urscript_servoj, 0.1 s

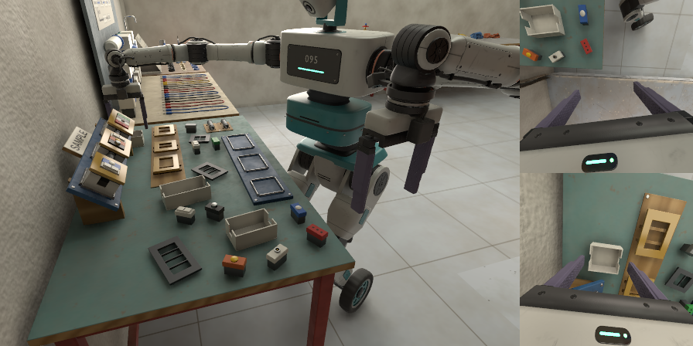R joints 89 57 -89 44 -91 90 102, 523 -576 74, -1 0 -100, -91 42 0, 104. L joints 117 72 -103 97 -80 101 -80, 430 421 187, 0 0 -100, -97 26 0, 128. Torso joints 271. Base. Camera 934 620 508, -59 -64 -49, -73 68 -1
servoj([1.5603, 0.9925, -1.5577, 0.7711, -1.5817, 1.5744, 1.7856]) # right
rq_move(48) # right
servoj([2.0425, 1.2519, -1.8031, 1.6951, -1.3983, 1.7630, -1.3912]) # left
rq_move(0) # left
set_torso([0.271])
set_base([0.000, 0.000, 0.0000])

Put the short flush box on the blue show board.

servoj([1.5642, 0.9898, -1.5572, 0.7540, -1.5829, 1.5783, 1.7713]) # right
set_base([0.000, 0.000, -0.0001])
